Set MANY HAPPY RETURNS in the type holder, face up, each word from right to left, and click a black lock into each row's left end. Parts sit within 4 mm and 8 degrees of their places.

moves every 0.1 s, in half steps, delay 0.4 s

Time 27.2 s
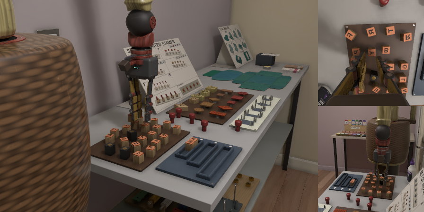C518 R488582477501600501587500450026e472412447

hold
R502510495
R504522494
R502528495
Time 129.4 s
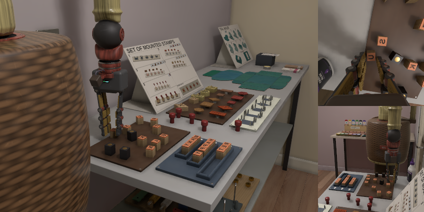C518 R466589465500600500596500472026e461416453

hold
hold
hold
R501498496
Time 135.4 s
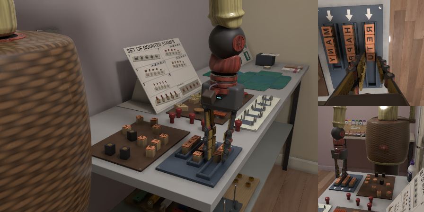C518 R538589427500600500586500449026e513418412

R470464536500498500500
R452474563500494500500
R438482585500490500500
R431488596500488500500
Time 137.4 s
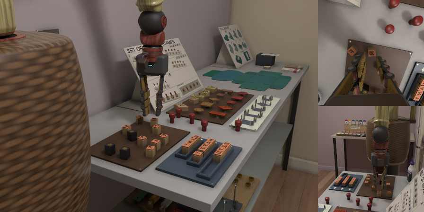C518 R496582488500600500596500471026e474417449

R502496495
R504496494
hold
hold
hold
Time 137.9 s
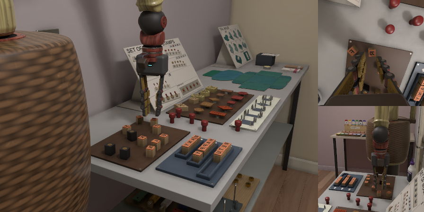C518 R495582489500600501596500471026e474417449

R501510497
R502522495
R502528495
R501524497500500500485
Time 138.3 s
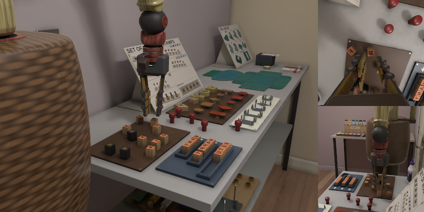C518 R496582488500600501596500471026e474417448

R499518498
R499510498
hold
hold
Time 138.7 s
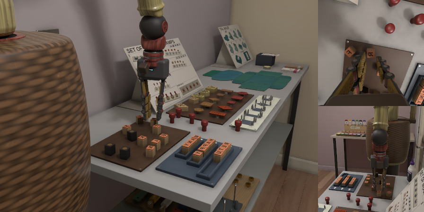C518 R496586488500600501596500471026e475420450

hold
hold
hold
hold
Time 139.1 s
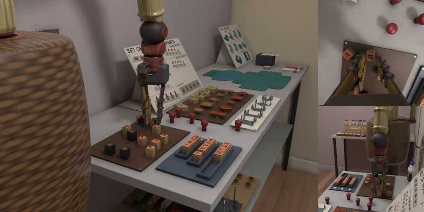C518 R496589488500600500596500471024e476423451

R501486497
R501474497
R501458497
R501452491
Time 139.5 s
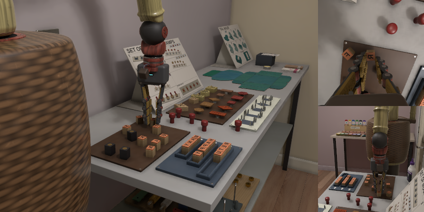C518 R496589488500600500596500471020e476423451

R516456471500502500500
R530470445500504500500
R546482419500506500500
R557488402500510500500
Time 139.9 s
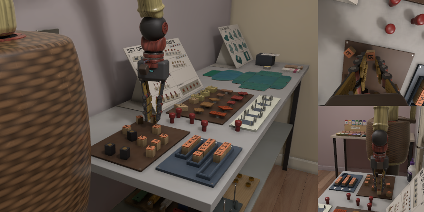C518 R496585488500600501596500471019e475419449

R561492394500512500500
R559494395498512501500
R557496396498512501500
R560496397497512499500
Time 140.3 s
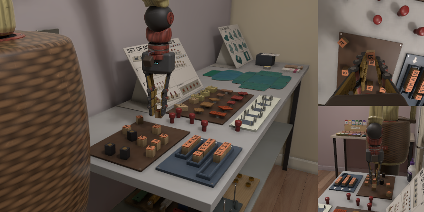C518 R502579478500600501595500469019e479412443

R561498394497512499500
R559502395497512499500
R558504398499512498500
R555506403499510498500
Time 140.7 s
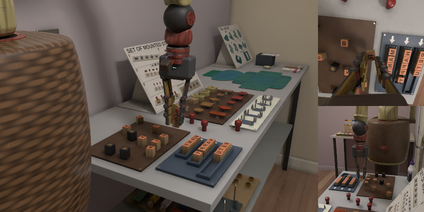C518 R514578456500600501592501460019e491409430

R545512417500508500500
R534518438
R518524466497502499500
R505526490
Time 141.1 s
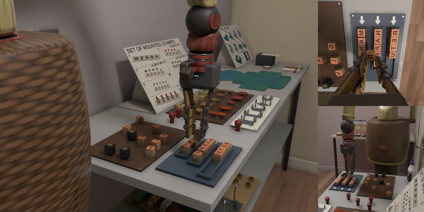C518 R527578435500600501588500453019e503408416

R498518501
R497504503
hold
hold
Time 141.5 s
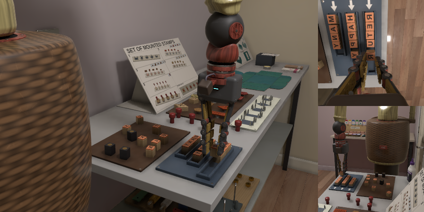C518 R535582421500600501586501449019e511412407

hold
Re513502506
hold
hold
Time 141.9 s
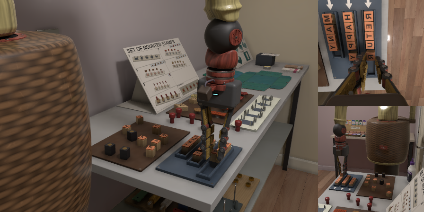C518 R535585421500600500586500449019e511414408

R498502501
R499506503
R499510504
R499510504
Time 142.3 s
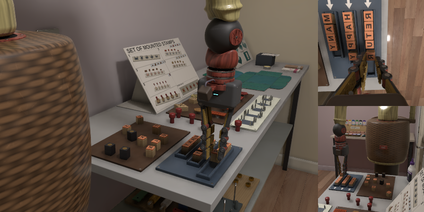C518 R535585421500600500586500449019e512414408

R501510502
R501508502
R501502502
hold
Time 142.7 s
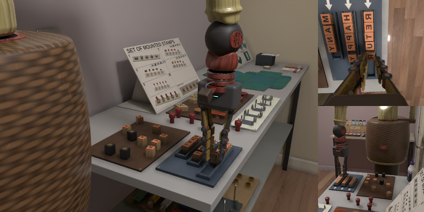C518 R535587422500600500586500449019e513416409

hold
R499496498502500499510
R499496498502500499507
hold
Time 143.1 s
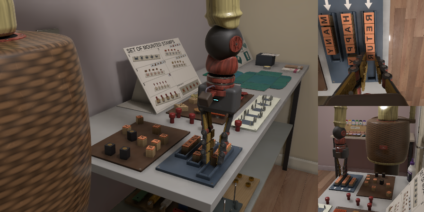C518 R536589422500600500586500449019e513418410

hold
hold
hold
R496494499
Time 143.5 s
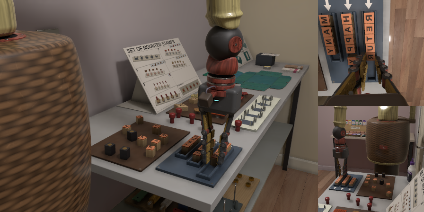C518 R536589422500600501586501450020e513418409

R496478499
R494462500
R473458507500498500500
R446466514498494501500
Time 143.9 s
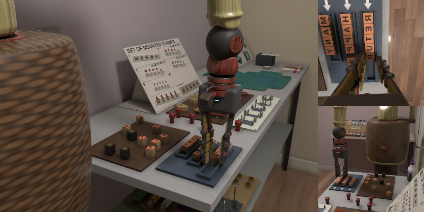C518 R536589422500600501586500449026e513418409

R419478522500490500500
R402486528500486500500
R392492529500486500500
R393494528500486500500
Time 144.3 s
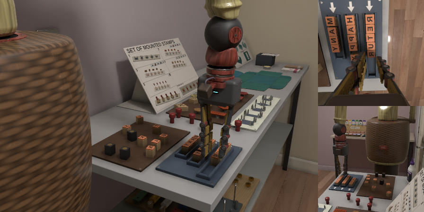C518 R535584423500600501586500449026e510412409

R401500526500486500500
R412504522500486500500
R436506516500488500500
R462508511500492500500
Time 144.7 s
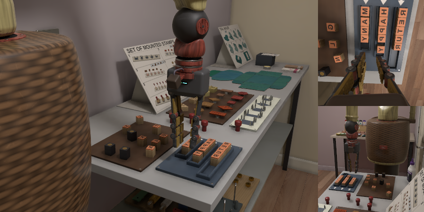C518 R515580429500600500591500458026e500408417

R482506504501496502500
R496500501
hold
hold
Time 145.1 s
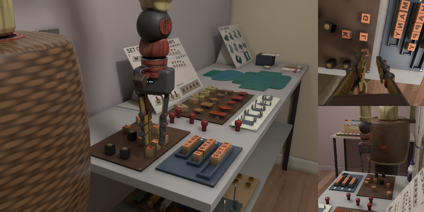C518 R497581434501600500594499467026e490408427

R501508497
R499520498500498500500
R499526498
R500524500500500500485
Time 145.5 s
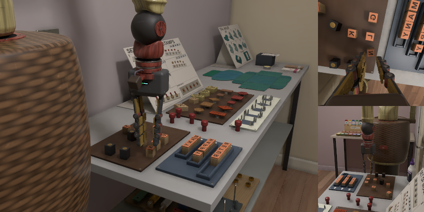C518 R494582434501600500595499468026e489409429

R499518498
R497510497
R499504496
hold
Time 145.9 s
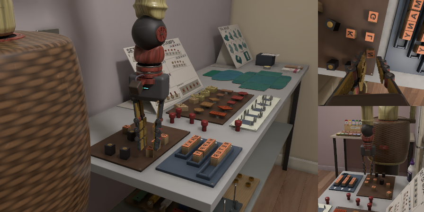C518 R495586434500600500595500469026e490412430

hold
hold
hold
hold
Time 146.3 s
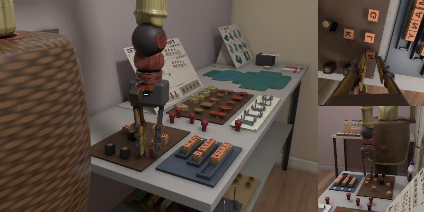C518 R495589434500600500595500469024e491415431

R497486499
R497474499
R499460498
R504452494
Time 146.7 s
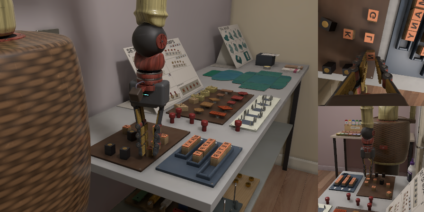C518 R495589434500600500595500469020e491416431

R529456486500504500500
R556468472500510500500
R587480457501514502500
R608488450501518502500
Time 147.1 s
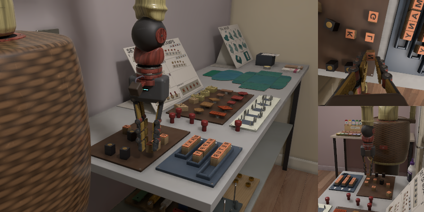C518 R494585434501600500595500469019e490411429

R615498446500520500500
R608506446500518500500
R587514453499516498500
R567520466499512498500
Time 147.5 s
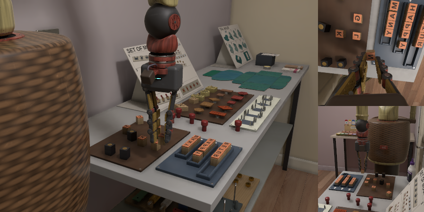C518 R505578430500600500593500463019e495405420

R534526482
R509528495499502498500
R496518499
hold
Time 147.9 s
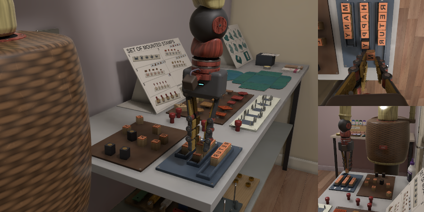C518 R528579419499600501587501452019e507408407

hold
hold
R497498499
Re485508499
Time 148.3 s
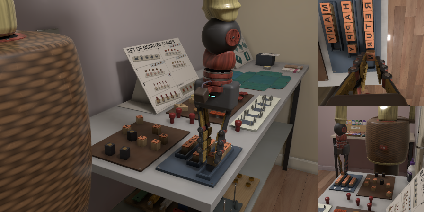C518 R533585417500600500586500449019e511413405

hold
hold
R496502501
R499508503
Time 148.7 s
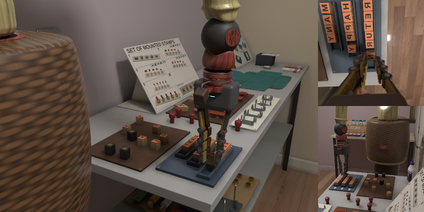C518 R533585417500600500586500449019e511413405

R499512503
R501510502
R501508502
R501506504
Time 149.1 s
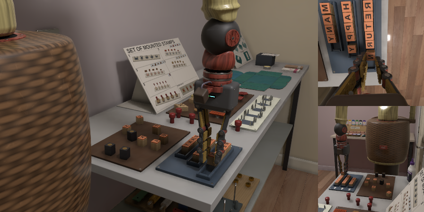C518 R533585417500600500586500449019e511414405

R501504502
hold
hold
R497496499499500498510
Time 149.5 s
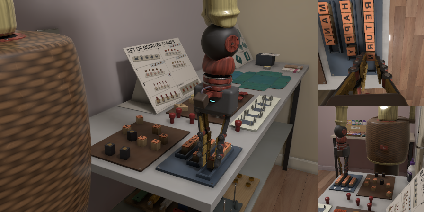C518 R533588417500600500586500449019e512417406

R497496499499500498507e493504498
Re495506498
hold
hold
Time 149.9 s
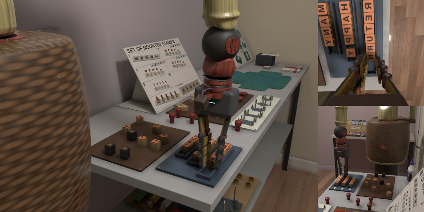C518 R533589418500600500586500449019e512418406

hold
R498494501
R497478499
R494460502
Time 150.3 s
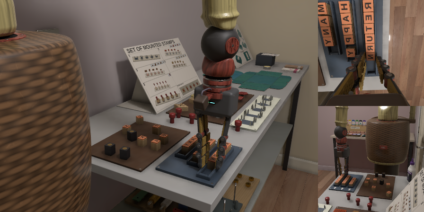C518 R533589418500600500586500449026e511418406

R479458518
R457470536500498500500
R434482554
R424486568500496500500
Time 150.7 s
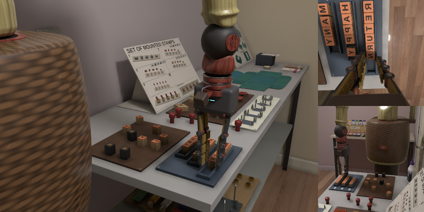C518 R533586418500600500586500449026e510416406

R415488574500496500500
R415490574502496499500
R413494572501496502500
R415494572501496502500
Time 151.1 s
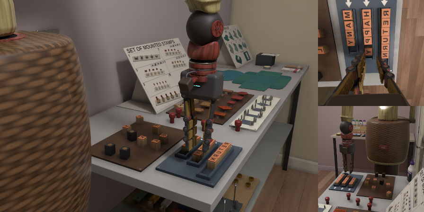C518 R523581427501600500587499450026e503410411

R416494575503494501500
R416496575503494501500
R416500575500496500500
R418500575500496500500
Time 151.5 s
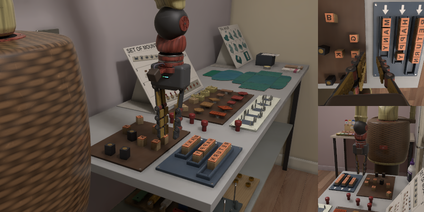C518 R506580443501600500588499453026e491408424

R422502569501496502500
R432504560503496501500
R451506542
R471506525
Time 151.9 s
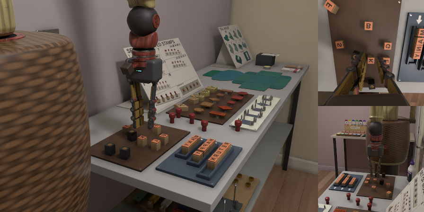C518 R490580457501600500590499455026e476408436

R487504511
R496500501501498502500
hold
hold
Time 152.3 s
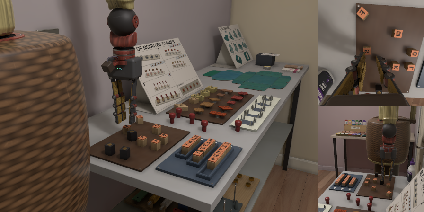C518 R475581471501600500591499458026e464410444

R499510498
R499524498
R499530498
R500524500502502499485
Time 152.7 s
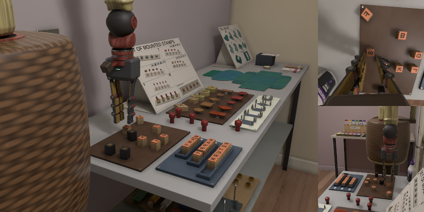C518 R474582472501600500591500459026e463411445

R501516497
R501508497
R501502497
hold
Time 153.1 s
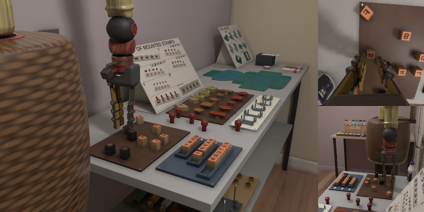C518 R474587472500600500591500459026e463415447

hold
hold
hold
R499488498
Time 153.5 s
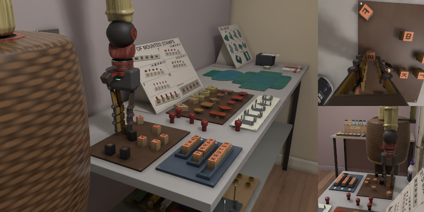C518 R474589472501600501591500458020e464418448

R499474498
R501458497
R504450492
R522458473
